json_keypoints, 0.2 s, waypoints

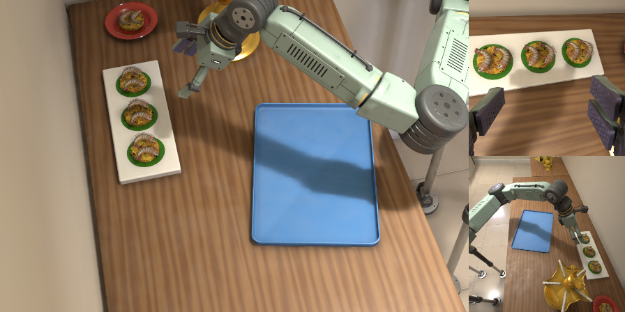R 781 131 991, 54 -21 -82, -5 -98 22, 86. Base. Camera 695 1163 2106, 0 -59 -81, -100 5 -4
{"arm": {"points": [716.3, 155.9, 1089.0, 783.6, 182.7, 979.7, 778.8, 79.6, 1002.5]}, "base": [0.0, 0.0, 0.000]}

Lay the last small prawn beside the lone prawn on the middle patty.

{"arm": {"points": [714.0, 158.7, 1088.1, 783.6, 200.8, 975.7, 775.7, 64.8, 1006.6]}, "base": [-0.2, 0.2, 0.000]}
